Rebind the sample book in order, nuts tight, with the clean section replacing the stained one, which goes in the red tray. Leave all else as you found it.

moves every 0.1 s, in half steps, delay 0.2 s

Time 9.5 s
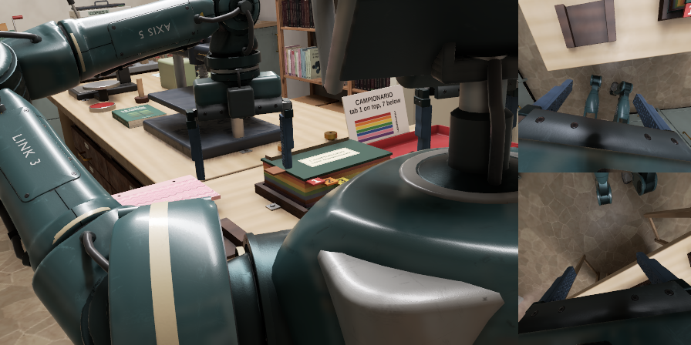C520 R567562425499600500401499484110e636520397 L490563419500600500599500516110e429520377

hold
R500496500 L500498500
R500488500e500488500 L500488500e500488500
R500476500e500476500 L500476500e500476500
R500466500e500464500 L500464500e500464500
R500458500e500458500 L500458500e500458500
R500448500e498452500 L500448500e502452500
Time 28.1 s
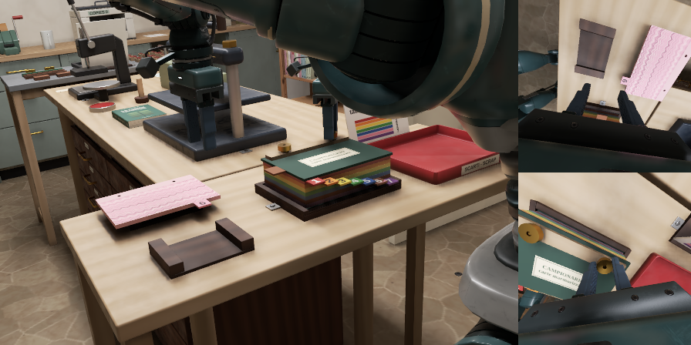C520 R531582522499600501524500597027e602501520 L471564459500600500449500586050e454488389

R500500500502386498500e500500500
R500500500502382498500
R500500502502382500500
R500500502502384500500
R500500502502384498500
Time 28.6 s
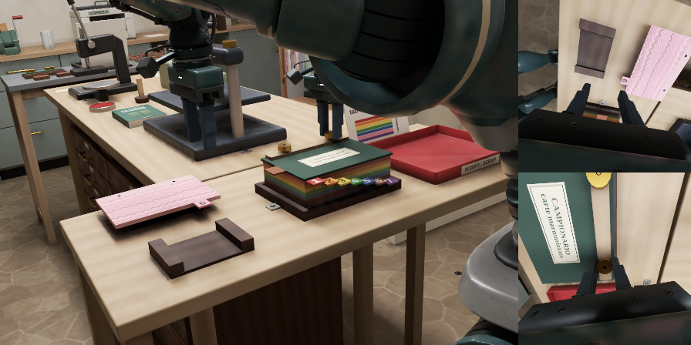C520 R531582522499600501428499570027e603502521 L471564459500600500449500586050e454488390

R500500502502384498500e500502500
R500500502502384498500
R500500502502384498500
R500500502502384498500
R500500500502384498500e500500500
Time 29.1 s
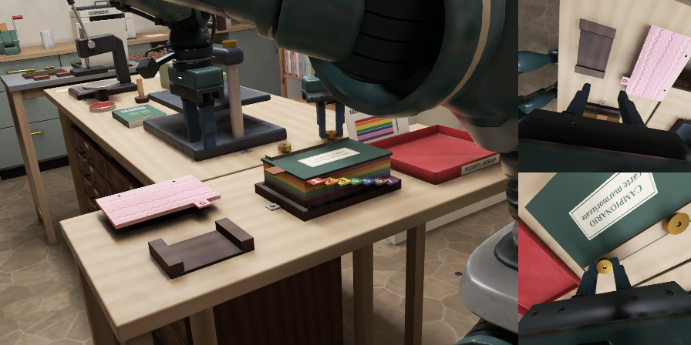C520 R531582522499600501404499474027e603504521 L471564459500600500449500586050e454488390

R500500500502388498500
R500500500502400498500
R500500500502424498500
R500500500502456498500
hold
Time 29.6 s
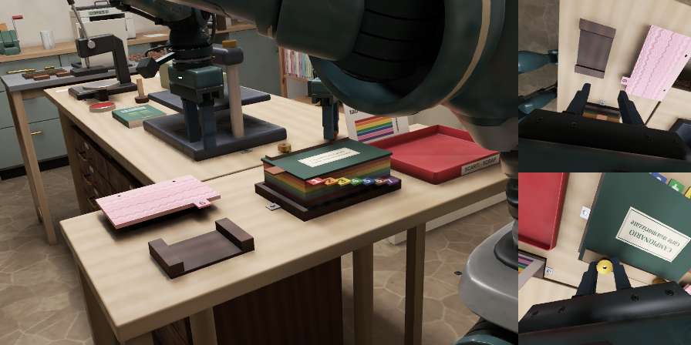C520 R531582522498600500466500406027e604505521 L471564459500600500449500586050e454488390

hold
R500500500502500500500
R500500500502500500510
R500500500502504500508
R500500500502512500500
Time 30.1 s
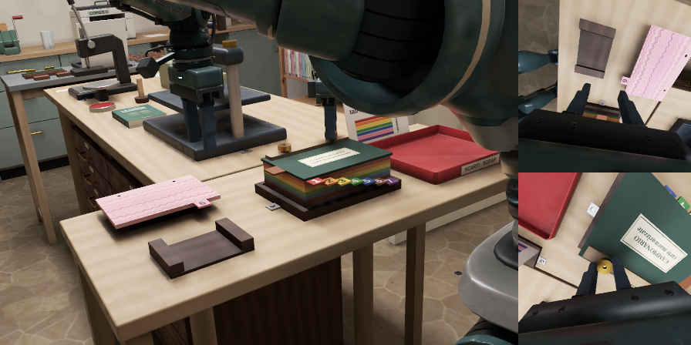C520 R531582522499600500478500402028e604506521 L471564459500600500449500586050e454488390

R500500500500532500500
R500500500500556500500e496490499
R500500500500584502500
R498498500500604502500
R500500500498614502500
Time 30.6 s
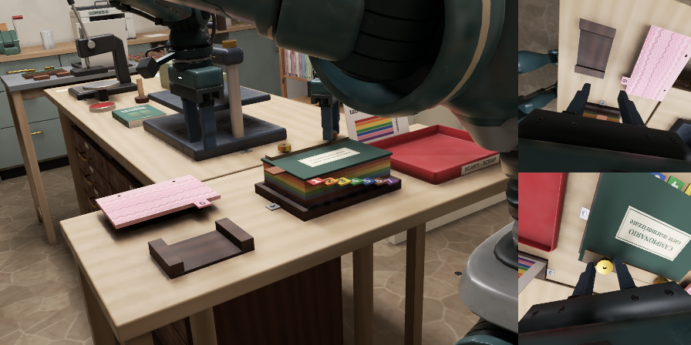C520 R531582522499600501451501413035e604505521 L471564459500600500449500586050e454488390

R500500500498616502500
R500500500500614502500e496490499
R500500500500614502500
R500500500498614502500
R500500502498616502500
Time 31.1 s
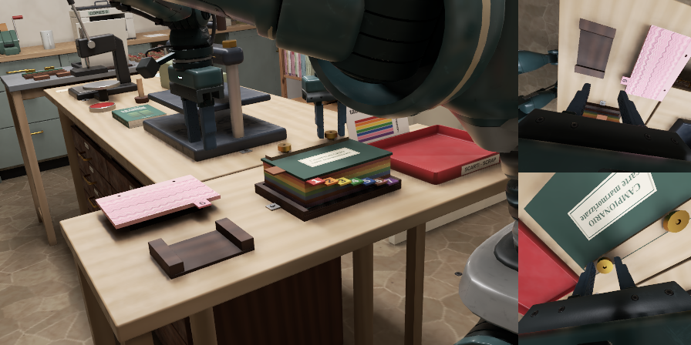C520 R531582522499600502400499495035e603504521 L471564459500600500449500586050e454488390

R500500502498614500500
R500500500498614500500e496492499
R500500498500614502500
R500498500500614502500
R500500500500616502500
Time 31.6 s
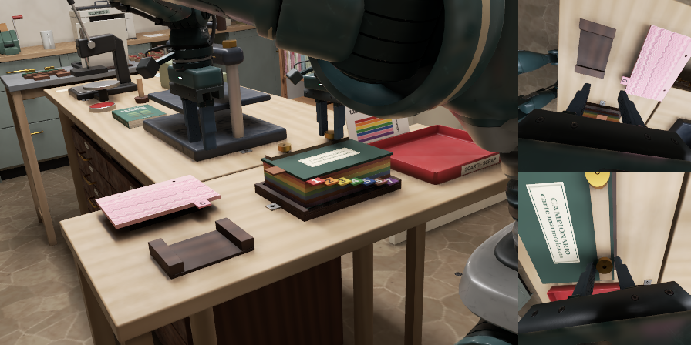C520 R531582522499600501445499583035e603503521 L471564459500600500449500586050e454488389

R500500502500616502500e496492499
R500500500500614502500
R500500498498614502500
R500500498498614500500e498492498
R500500500498616500500
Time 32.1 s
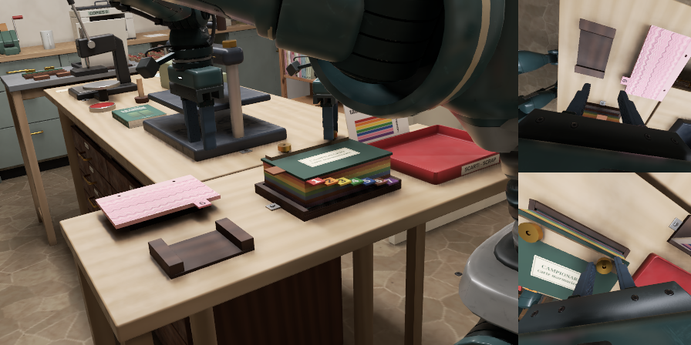C520 R531582522499600502543499590035e602501520 L471564459500600500449500586050e454488390

R500500500500616502500
R502502500500614502500e498490498
R500500502500614502500
R500498500498614500500
R500500500498616500500e494488497
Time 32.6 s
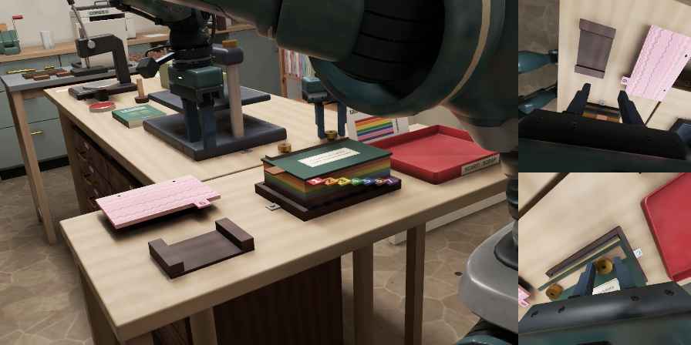C520 R531582522499600502599501510035e602499520 L471564459500600500449500586050e454488390

R500500500500610502500
R500500500500596502500
R500500500500576500481
R500500500500548500500
R500500500500518500500
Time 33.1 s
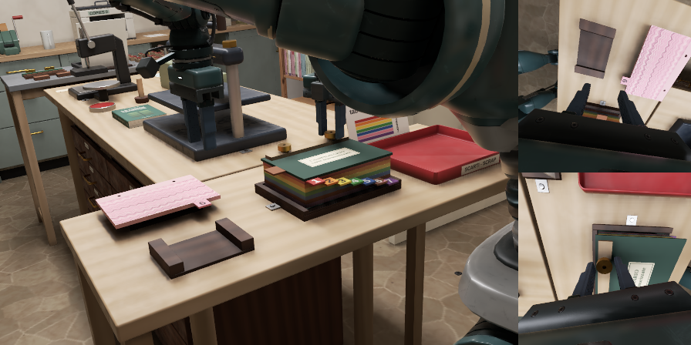C520 R531582522499600501566501425035e600496519 L471564459500600500449500586050e454488390

R500500500500480500500
R500500500500446500500
R500500500500414500500
R500500500500394498500
R500500500502386498500e498504500
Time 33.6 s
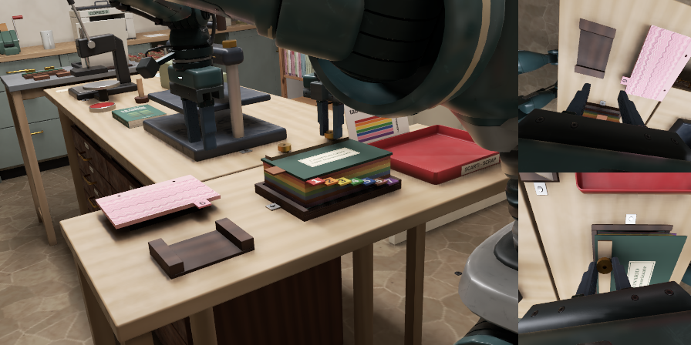C520 R531582522499600501574502433027e600497519 L471564459500600500449500586050e454488390

R500500500502384498500
R500500500502384498500
R500500500500384498500
R500500500500384498500
R502500500502384498500
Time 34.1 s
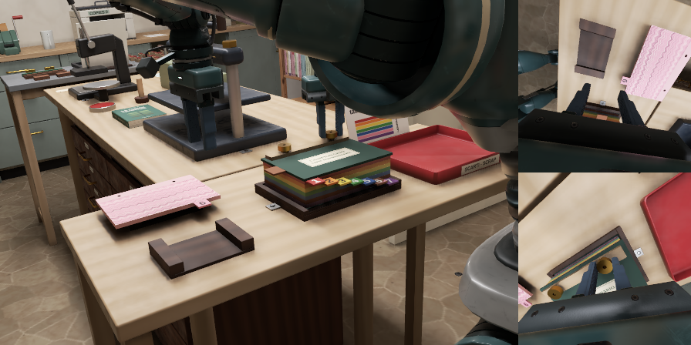C520 R531582522499600502596501528027e601499520 L471564459500600500449500586050e454488390

R502500500502382498500e498502500
R502500500501384496500
R502500500503384495500
R500500500504384497500
R500500500502384498500
